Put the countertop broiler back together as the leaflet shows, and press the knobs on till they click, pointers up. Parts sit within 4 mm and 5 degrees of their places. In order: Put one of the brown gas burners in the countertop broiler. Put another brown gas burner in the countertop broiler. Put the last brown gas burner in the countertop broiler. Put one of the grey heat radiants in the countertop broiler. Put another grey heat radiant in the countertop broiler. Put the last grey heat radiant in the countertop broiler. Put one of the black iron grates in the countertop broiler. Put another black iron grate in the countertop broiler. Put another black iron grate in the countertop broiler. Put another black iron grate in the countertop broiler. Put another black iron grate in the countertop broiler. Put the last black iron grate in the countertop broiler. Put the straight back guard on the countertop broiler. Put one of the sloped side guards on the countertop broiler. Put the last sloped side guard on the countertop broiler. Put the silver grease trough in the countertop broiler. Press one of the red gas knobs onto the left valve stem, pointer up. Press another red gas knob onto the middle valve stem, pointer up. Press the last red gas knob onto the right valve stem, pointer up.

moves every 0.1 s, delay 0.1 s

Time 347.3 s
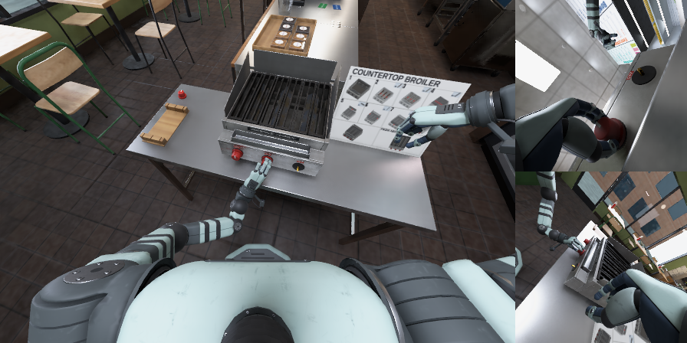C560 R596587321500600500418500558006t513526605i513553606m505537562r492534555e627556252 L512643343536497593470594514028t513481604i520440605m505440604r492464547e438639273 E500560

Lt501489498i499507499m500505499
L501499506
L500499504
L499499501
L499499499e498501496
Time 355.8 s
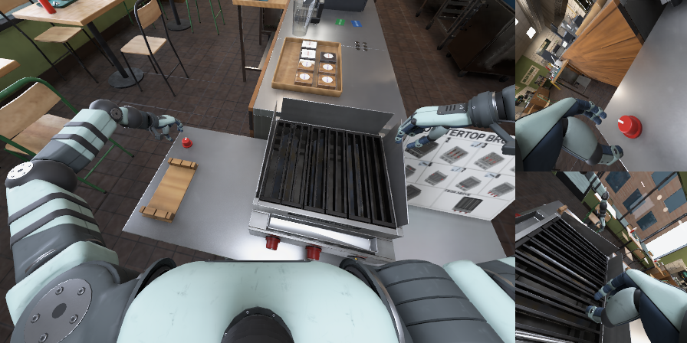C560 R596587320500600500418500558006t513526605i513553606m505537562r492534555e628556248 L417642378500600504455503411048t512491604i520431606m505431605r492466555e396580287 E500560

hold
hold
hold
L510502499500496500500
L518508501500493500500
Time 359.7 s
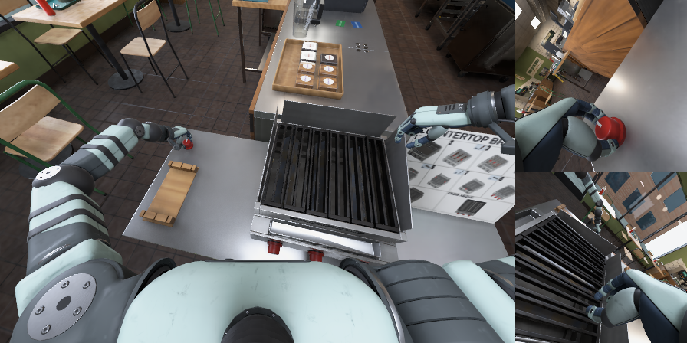C560 R596587321500600500418500558006t513526605i513553606m505537562r492534555e627556250 L423658379500600503464503407027t512480604i520440606m505441605r492465548e398588291 E500560

L499481497501500499500
L501474496505501499500e489496489
L503472495510502498500
L505472491513502497500
L509472487515502497500
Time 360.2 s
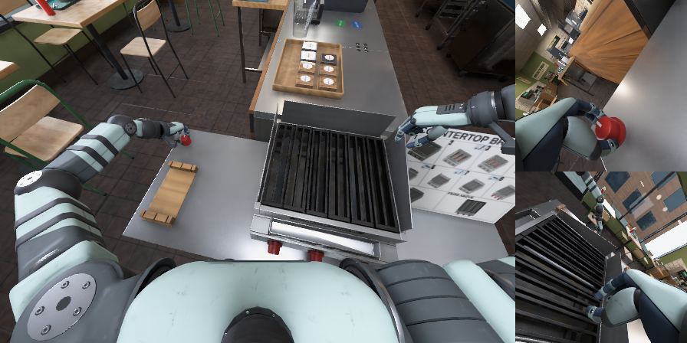C560 R596587321500600500418500558006t513526605i513553606m505537562r492534555e627556250 L424647378502599513462513408027t512480604i520440606m505441605r492464547e391585283 E500560

L513471480516502497500
L516472474515502497500
L516477475512501497500
L514483481509501498500
L509490488505501499500
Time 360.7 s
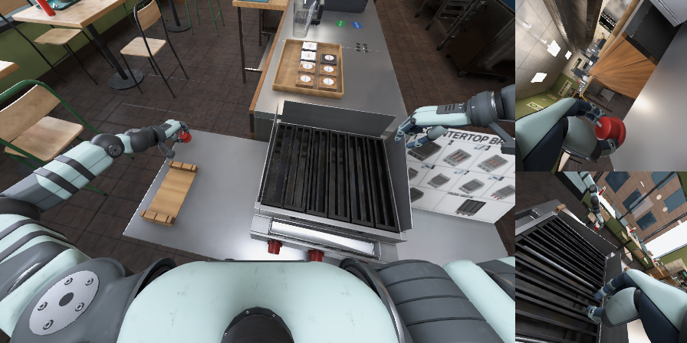C560 R596587321500600500418500558006t513526605i513553606m505537562r492534555e627556250 L431634369508593536461536415027t512480604i520440606m505441605r492464547e383583270 E500560

L504496494502501499500
hold
hold
hold
B499499501
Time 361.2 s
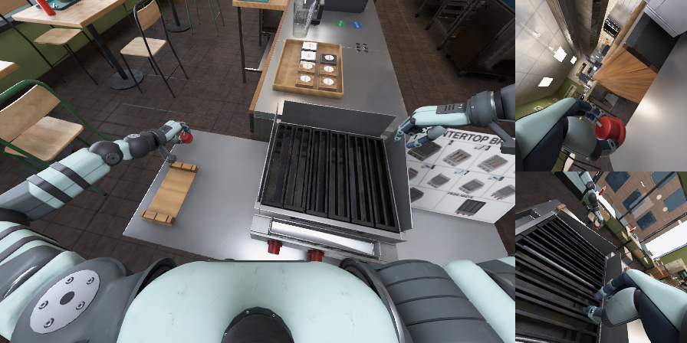C560 R596587321500600500418500558006t513526605i513553606m505537562r492534555e627556250 L433632366509591540461540417027t512480604i520440606m505441605r492464547e381583267 E500560

B494495502
B486490505
B478484508
B471478511
B465473513
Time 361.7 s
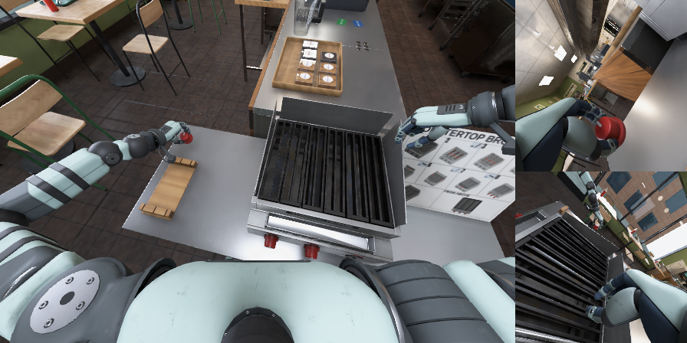C560 R596587320500600500418501558006t513526605i513553606m505537562r492534555e627556250 L433632365510591540461540417027t512480604i520440606m505441605r492464547e381582268 E500560

B459469515
B454465517
B449461519
B446459520
B444458520
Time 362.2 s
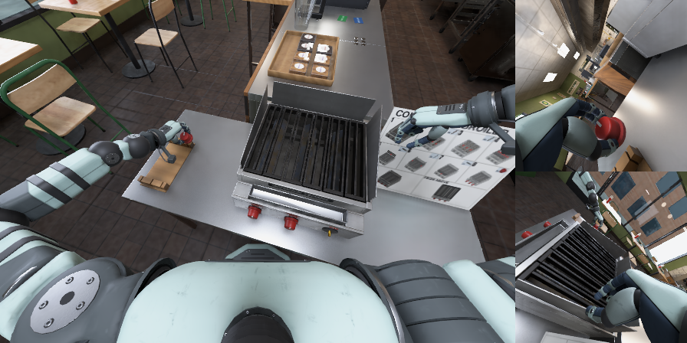C560 R596587320500600500418500558006t513526605i513553606m505537562r492534555e627556250 L433632365510591540461540417027t512480604i520440606m505441605r492464547e381583266 E500560

B443457521
B444457521
B445458520
B446459520
B450461519
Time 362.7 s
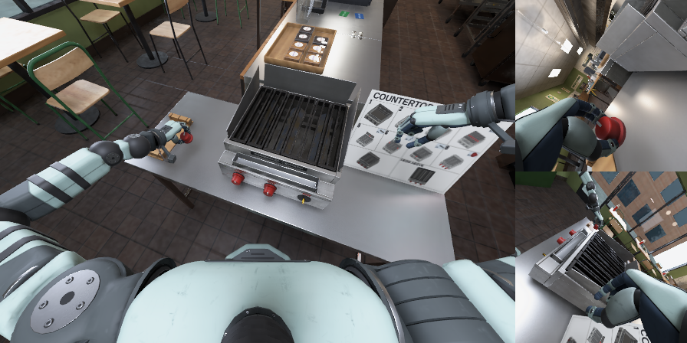C560 R596588321500600500418500558006t513526605i513553606m505537562r492534555e625556253 L433632366509591540461540417027t512480604i520440606m505441605r492464547e379583271 E500560

B453464517
B459469515
B464473513
B471478511
B478483508
